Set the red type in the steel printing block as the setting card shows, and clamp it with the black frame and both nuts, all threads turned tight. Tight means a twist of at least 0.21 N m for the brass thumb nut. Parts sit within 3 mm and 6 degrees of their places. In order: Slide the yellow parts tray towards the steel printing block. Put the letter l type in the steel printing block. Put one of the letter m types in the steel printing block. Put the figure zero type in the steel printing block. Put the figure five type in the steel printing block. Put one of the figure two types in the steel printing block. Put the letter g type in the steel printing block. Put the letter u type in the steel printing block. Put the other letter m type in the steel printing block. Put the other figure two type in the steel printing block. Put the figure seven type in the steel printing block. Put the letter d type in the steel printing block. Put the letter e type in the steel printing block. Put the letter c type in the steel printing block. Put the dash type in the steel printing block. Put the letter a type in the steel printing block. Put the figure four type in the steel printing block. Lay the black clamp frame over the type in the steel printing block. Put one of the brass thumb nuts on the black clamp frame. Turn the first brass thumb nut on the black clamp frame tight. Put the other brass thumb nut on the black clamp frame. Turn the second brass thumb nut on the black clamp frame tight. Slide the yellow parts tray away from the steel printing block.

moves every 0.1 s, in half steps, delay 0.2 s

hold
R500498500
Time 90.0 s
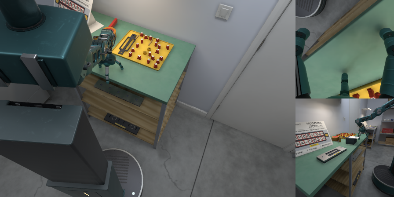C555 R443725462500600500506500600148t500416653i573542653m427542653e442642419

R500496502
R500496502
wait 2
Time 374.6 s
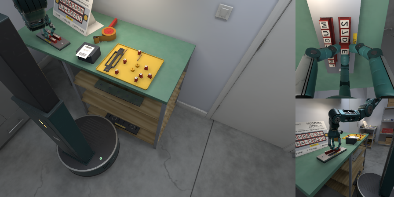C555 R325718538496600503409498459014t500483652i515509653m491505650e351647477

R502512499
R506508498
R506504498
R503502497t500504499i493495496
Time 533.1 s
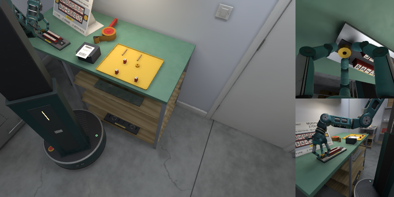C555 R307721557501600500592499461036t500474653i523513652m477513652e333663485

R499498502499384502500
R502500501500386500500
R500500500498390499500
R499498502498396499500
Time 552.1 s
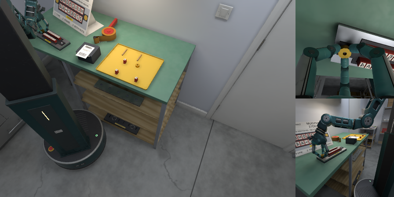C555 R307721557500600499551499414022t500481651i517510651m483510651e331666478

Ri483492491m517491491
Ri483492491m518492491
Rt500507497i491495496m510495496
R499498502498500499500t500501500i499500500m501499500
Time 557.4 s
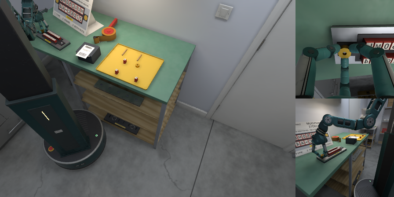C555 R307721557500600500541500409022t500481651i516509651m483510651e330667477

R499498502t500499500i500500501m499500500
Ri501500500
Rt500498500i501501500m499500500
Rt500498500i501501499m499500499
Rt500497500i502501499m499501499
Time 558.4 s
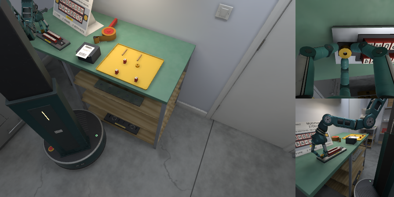C555 R307721557500600500550500413031t500476651i520512651m479512651e331666478

R501498503499390502500t500498501i502501501
R501500503499386502500m499501501
R499500502499384502500
R499498502499386502500
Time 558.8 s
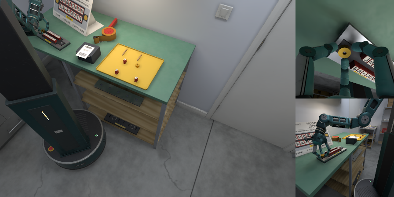C555 R307721557501600500597499476036t500474653i522513652m478513652e333662487

R502500501500386500500
R502502501500392500500
R500500500498404499500
R500500500498414499500
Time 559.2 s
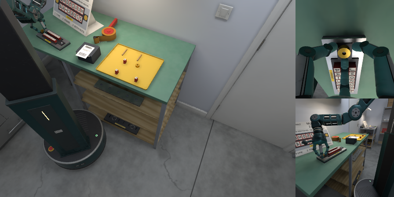C555 R307721557500600501577500564035t500474653i523513652m479512652e330649503

R500500500498444499500m498501501
R500498500500478500500m498501500
hold
R501500498
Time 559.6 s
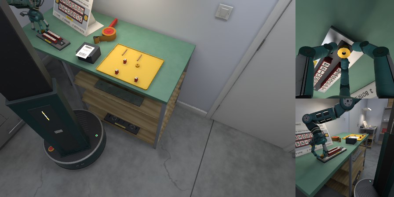C555 R307721557500600500551500586036t500474653i523513652m477513653e327638512

hold
Rt500502500i499500500m501499500
Rt500505500i496498500m504498500
R500502500t500505500
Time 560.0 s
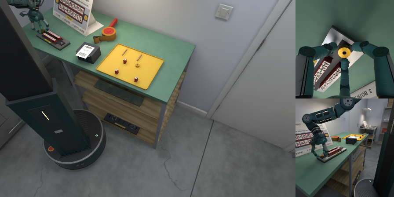C555 R307721557500600500551500586036t500475653i522513652m477513652e327638512

Rt500505500i496498500m504498500
Rt500501500i496498500m504498500
Rm504498500
Rt500504498i497498498m503498498
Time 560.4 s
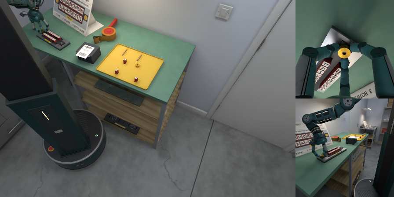C555 R307721557500600500551500586026t500478653i518510653m481511653e327639512

Rt500511496i490494495m510494495
Rt500516493i484491491m516491491
Rt500516493i483490491m517490491
R502500501500502500500
R501500503500530500500i484491491m517490490
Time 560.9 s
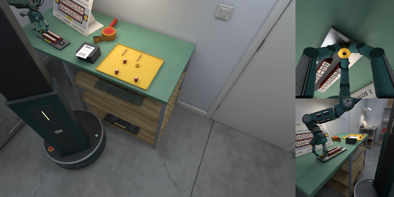C555 R307721557500600500551500586023t500481652i516509651m482510652e327639512

R502500501500566500500
R502500501500588500500i485491491
R502500501500602500500
R502500501502610501500
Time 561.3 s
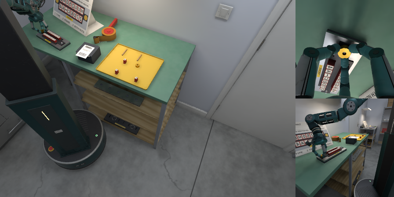C555 R307721557500600499587500550022t500480652i516509651m483510651e330648504

R501500503502616501500m515491492
R501500509503618499500t500517492i481488490m511493494
R501502507501618498500i481488489
R501500503503616499500i482488490m513492493
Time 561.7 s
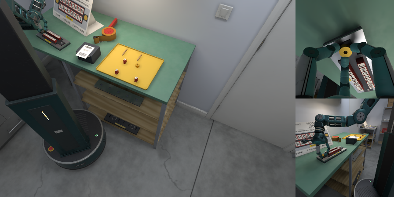C555 R307721557500600499594499466022t500481652i517510652m484509651e333661488

R502500501503610499500t500514493i483489490m515491492
R502500501503598499500
R502500501502560501500
R501500503502520501500
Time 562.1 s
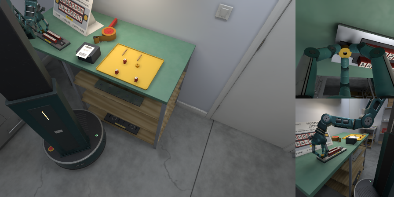C555 R307721557500600499549499413022t500481652i517510651m483510651e331666478

hold
R502500501501500498500
hold
hold
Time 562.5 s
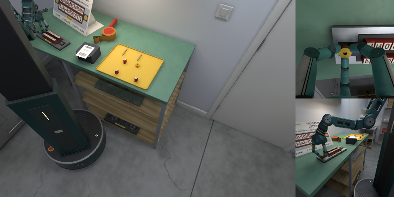C555 R307721557499600500541500409022t500482652i517510651m483510651e330667477

Rt500510495i487491493m512494494
Rt500503498i495497498m504498498
R502498501t500499500i501500500m499500500
Rt500499500
Rt500499500i502501500m499500500
Rt500498500i502501500m499501500
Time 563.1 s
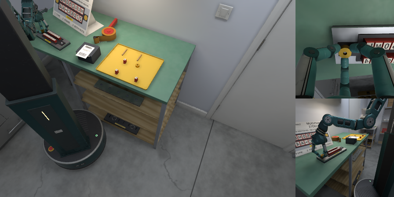C555 R307721557500600500541500409025t500480652i518511652m481511651e330667477

Rt500496500i503502500m498501500
Rt500497500i502501500m498501500
hold
Rt500498500
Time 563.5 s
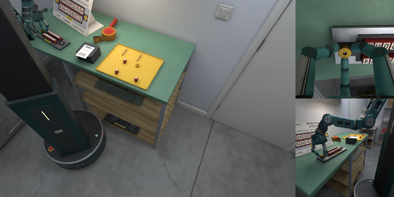C555 R307721557500600500541500409032t500476652i521512652m479512652e330667477

R498500499500492500500t500498500i501501500m499501500
R498500499500456500500m499501501
R500500500498418499500t500499501
R502500501500402500500i501501501
R501498503499398502500t500499500m499500500
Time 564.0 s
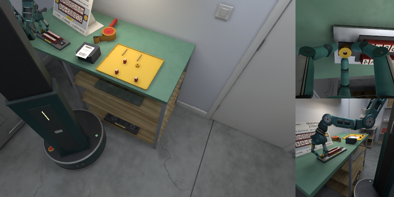C555 R307721557501600499568499427035t500474652i522513652m477513652e331666480

R501500503499396502500
R501498503500396500500
R502500501500396500500
R502500501499404502500
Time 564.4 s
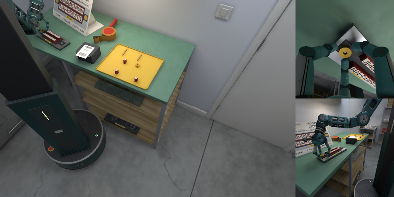C555 R307721557501600500600499496037t500473652i523513653m477514652e333659491

R500500500497440501500
hold
R500500500500498500500
R501500498
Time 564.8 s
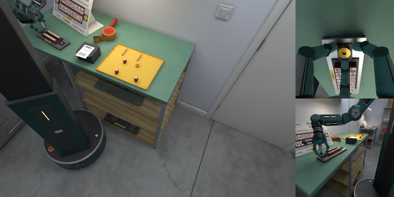C555 R307721557500600500591500541037t500473652i523513653m477513652e331652500

hold
Rt500502500i497498500m502499500
Rt500508500i492495500m507496500
Rt500507500i495497499m505497500
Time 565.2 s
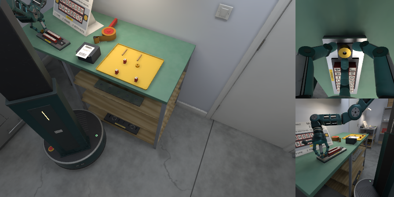C555 R307720557499600500591500541037t500473652i523513653m477513652e331652500

R500502500t500504498i493496496m506496497
Rt500502498i493496496m506497497
Rt500507497i489493495m510495496
R500500500500508500500t500508498m510494496
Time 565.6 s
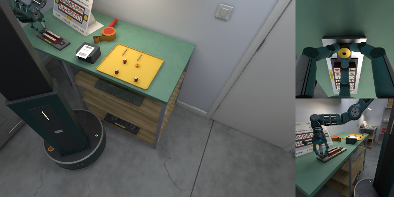C555 R307721557500600500591500541025t500479652i518510652m482511652e331652500

R500500500500548500500t500508498i490494497m511494496
R500500500501592498500t500509497i489494496m512493495
R500500500500612500500t500509496i489493495m513492494
R500500500500614500500t500510495i488493493m514492493
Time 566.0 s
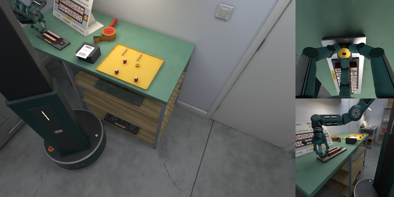C555 R307721557500600500599500517023t500480652i516509652m482510652e333658493

R500500500500614500500t500511495i486492492m515491492
R498500499502608501500t500512495i485491492m515490492
R497500501504566502500i485491492m516490491
R497500501503522499500t500513494i484490491m517489490
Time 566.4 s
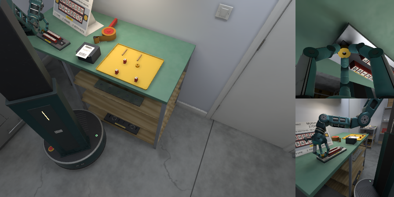C555 R307721557500600499571499429022t500481652i516509652m483510652e332665480

R497500501501504498500t500514493i482489489m518488489
Ri481489489m519488489
Rt500511495i485491492m515490492
Rt500504499i495497498m505497498
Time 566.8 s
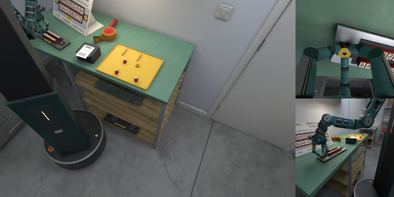C555 R307721557500600500564500423021t500481651i516509652m483510652e332666479

R499498502t500499500i501500500m499500500
Rt500499500
Rt500498500i501501500m499501500
Rt500497500i501501500m499501500
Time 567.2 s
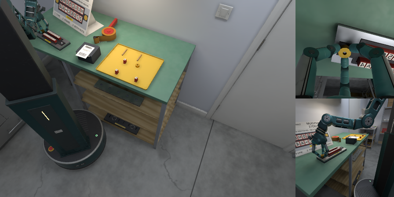C555 R307721557500600500564500423025t500480652i517510652m481511653e331666479

Rt500495500i505503500m497502500
Rm496502499
Rt500497500m497502500
Rm499501500
